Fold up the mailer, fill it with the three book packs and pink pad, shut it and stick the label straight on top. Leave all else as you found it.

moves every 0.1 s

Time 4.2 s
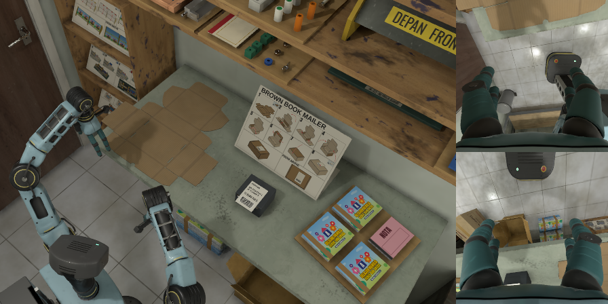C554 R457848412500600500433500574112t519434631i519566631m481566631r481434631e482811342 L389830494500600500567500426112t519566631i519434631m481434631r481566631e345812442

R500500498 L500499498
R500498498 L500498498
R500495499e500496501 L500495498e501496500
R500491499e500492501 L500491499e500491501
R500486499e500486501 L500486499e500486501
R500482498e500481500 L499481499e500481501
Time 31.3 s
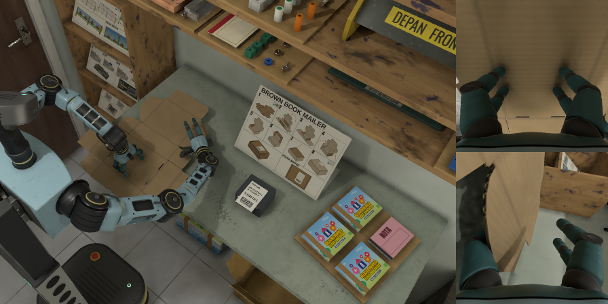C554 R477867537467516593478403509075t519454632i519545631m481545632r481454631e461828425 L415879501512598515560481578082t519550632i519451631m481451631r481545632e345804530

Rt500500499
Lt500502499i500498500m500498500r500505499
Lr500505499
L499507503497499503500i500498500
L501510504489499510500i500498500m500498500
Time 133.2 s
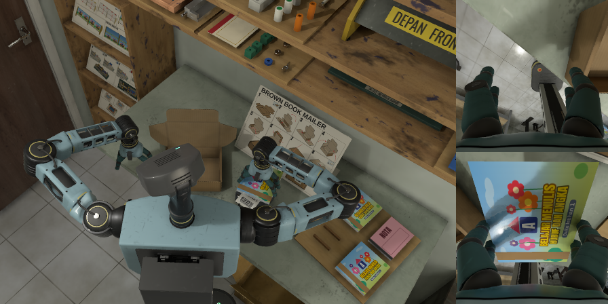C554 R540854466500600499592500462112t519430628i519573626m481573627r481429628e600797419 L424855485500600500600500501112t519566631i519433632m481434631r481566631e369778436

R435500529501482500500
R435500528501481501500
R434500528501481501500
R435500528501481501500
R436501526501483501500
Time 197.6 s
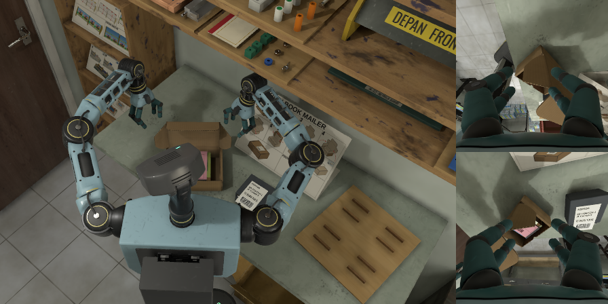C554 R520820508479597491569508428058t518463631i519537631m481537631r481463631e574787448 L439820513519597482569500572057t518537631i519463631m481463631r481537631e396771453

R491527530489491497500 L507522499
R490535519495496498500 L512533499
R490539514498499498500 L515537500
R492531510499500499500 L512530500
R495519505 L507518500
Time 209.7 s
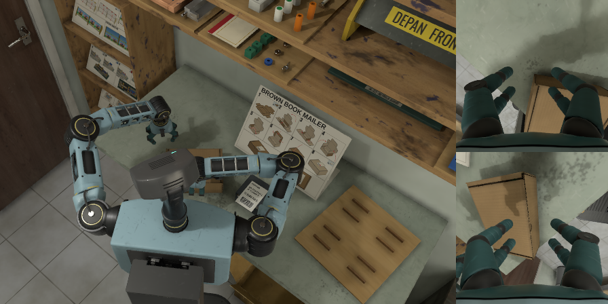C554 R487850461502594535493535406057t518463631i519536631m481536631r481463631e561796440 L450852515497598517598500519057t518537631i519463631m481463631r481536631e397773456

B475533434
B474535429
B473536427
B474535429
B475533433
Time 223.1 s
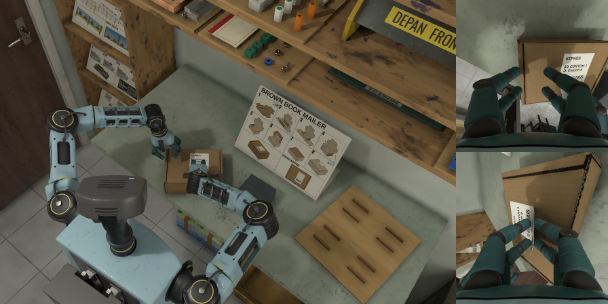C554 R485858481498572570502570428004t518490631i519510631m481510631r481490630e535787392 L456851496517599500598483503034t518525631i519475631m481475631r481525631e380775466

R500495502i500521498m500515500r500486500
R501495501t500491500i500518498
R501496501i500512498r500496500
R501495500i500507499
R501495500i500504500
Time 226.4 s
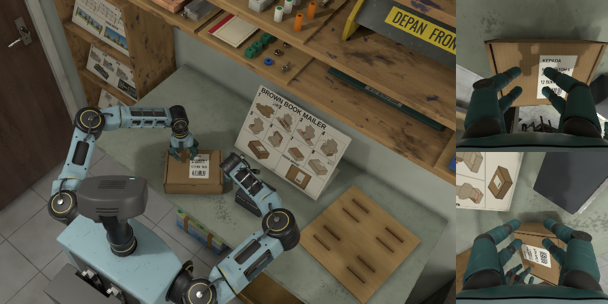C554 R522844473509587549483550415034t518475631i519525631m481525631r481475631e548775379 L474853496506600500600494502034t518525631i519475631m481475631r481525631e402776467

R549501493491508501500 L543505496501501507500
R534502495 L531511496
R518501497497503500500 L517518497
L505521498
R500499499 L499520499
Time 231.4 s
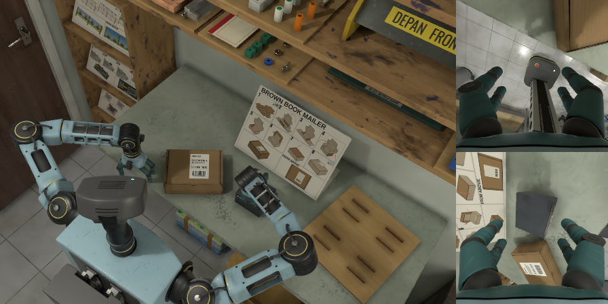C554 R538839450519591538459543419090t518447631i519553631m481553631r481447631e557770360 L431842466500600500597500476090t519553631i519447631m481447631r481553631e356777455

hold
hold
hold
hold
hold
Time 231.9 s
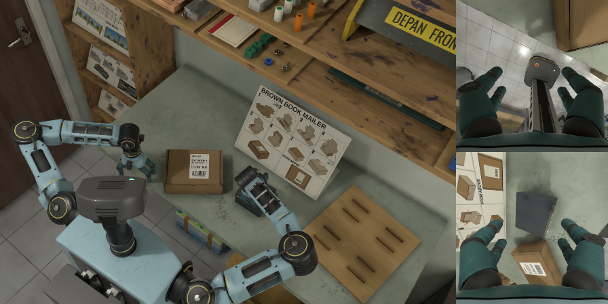C554 R538839450519590538459543419090t518447631i519553631m481553631r481447631e557770360 L431842466500600500597500476090t519553631i519447631m481447631r481553631e356777455

hold
hold
hold
hold
hold
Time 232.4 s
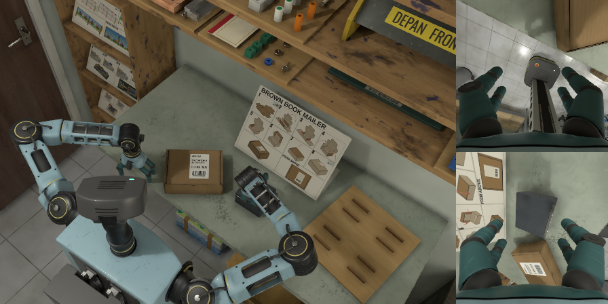C554 R538839450519591538459543419090t518447631i519553631m481553631r481447631e557770360 L431842466500600500597500476090t519553631i519447631m481447631r481553631e356777455

done
